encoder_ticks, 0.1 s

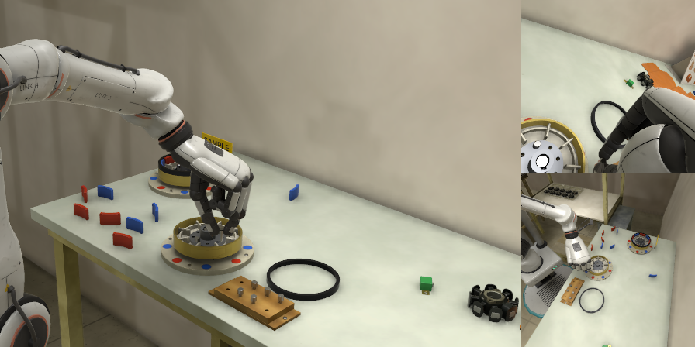R joints -40 -9 120 -60 68 65, 489 206 946, 1 -1 -100, 91 -42 2, 0, tips 21 52 176, 23 79 178, 9 64 89, -15 60 80, -31 59 72. Torso joints 371. Base. Camera 12 -907 1544, 41 83 -37, 90 -43 4
1597,1951,3409,1370,2825,2784,0,21,52,176,23,79,178,9,64,89,-15,60,80,-31,59,72,371,0,0,2048

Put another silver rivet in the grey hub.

1552,1996,3377,1373,2836,2813,1,23,62,173,25,68,174,9,64,89,-15,61,79,-30,59,73,371,0,0,2048
